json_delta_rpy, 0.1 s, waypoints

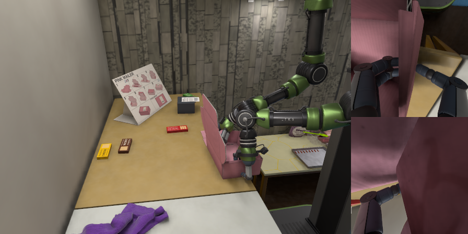R 515 -189 17, 67 34 -66, -26 94 22, 0, tips 0 -8 128, 12 6 129, -12 6 129. L 463 34 15, 3 -25 -97, 0 97 -25, 18, tips 0 19 129, 12 -16 129, -12 -15 130. Base. Camera 809 766 643, -11 -90 -43, -99 14 -4

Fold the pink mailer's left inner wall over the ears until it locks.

{"right": {"position": {"x": -2.9, "y": 0.2, "z": -7.5}, "rotation": {"roll": 0.1, "pitch": 0.4, "yaw": 0.2}, "thumb": {"thumb_x": 0.0, "thumb_y": 11.0, "thumb_z": -5.3}, "index": {"index_x": 0.0, "index_y": -14.5, "index_z": -12.6}, "middle": {"middle_x": 0.0, "middle_y": -12.0, "middle_z": -8.5}}, "left": {"position": {"x": 1.0, "y": -1.4, "z": 1.0}, "rotation": {"roll": 0.3, "pitch": 0.0, "yaw": 0.0}, "thumb": {"thumb_x": 0.0, "thumb_y": -0.6, "thumb_z": -0.1}, "index": {"index_x": 0.0, "index_y": 0.3, "index_z": -0.2}, "middle": {"middle_x": 0.0, "middle_y": 1.3, "middle_z": -0.6}}, "base": {"forward": 0.2, "left": -0.1, "turn_left": 0.0}}
